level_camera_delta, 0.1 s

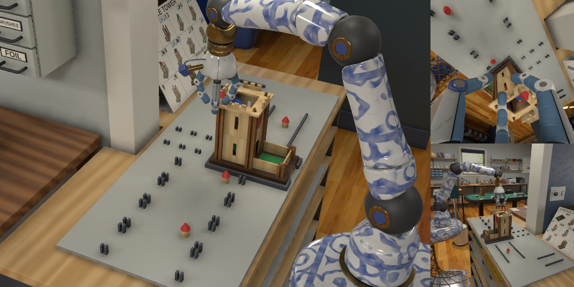R 34 734 1251, -2 99 11, 5 -10 99, 36, tips 0 -26 147, 22 13 146, -22 13 146. Base. Camera 991, 2 57 82, 100 -4 0

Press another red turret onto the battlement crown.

R490522465498500500501t500500500i501500500m500500500 B500500500
